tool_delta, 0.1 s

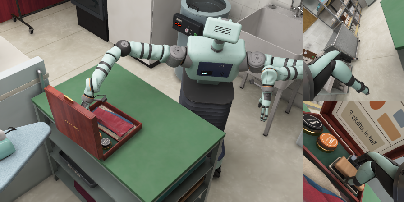R -305 1242 1201, -1 100 0, -59 0 -81, 32, tips 13 15 104, 17 60 105, 3 60 106. L 611 1163 1223, 0 100 1, 7 -1 100, 81, tips 13 11 103, 18 -89 104, 3 -90 105. Base. Camera 2100, 3 67 74, 100 -4 0

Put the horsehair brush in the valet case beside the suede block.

R500500499500500500487t500499500i500499500m500499500 L500500500500500500499t500500500i500500500m500500500 B500500500
